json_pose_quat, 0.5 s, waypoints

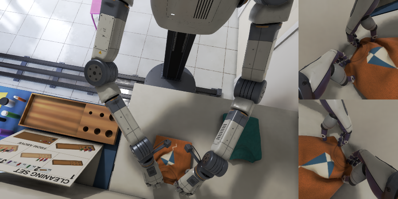R 675 -11 25, 5 3 -100, 84 54 6, 45, tips 15 17 124, 21 77 125, 4 77 125, -12 77 121, -27 80 109. L 677 110 26, 5 -3 -100, -83 55 -6, 46, tips 15 -16 125, 21 -77 125, 4 -77 125, -13 -77 121, -28 -79 109. Base. Camera 600 -39 893, -29 -8 -95, -19 98 -2
{"right": {"position": [0.675, -0.011, 0.025], "rotation": [0.014, 0.478, 0.878, 0.024], "gripper": 0.045, "thumb": [0.015, 0.017, 0.124], "index": [0.021, 0.077, 0.125], "middle": [0.004, 0.077, 0.125], "ring": [-0.012, 0.077, 0.121], "little": [-0.027, 0.080, 0.109]}, "left": {"position": [0.677, 0.110, 0.026], "rotation": [0.014, -0.474, 0.880, -0.025], "gripper": 0.046, "thumb": [0.015, -0.016, 0.125], "index": [0.021, -0.077, 0.125], "middle": [0.004, -0.077, 0.125], "ring": [-0.013, -0.077, 0.121], "little": [-0.028, -0.079, 0.109]}, "base": [0.000, 0.000, 0.000]}

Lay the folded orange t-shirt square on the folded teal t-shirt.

{"right": {"position": [0.675, -0.011, 0.020], "thumb": [0.015, 0.016, 0.124]}, "left": {"position": [0.677, 0.110, 0.021], "ring": [-0.013, -0.078, 0.121]}}
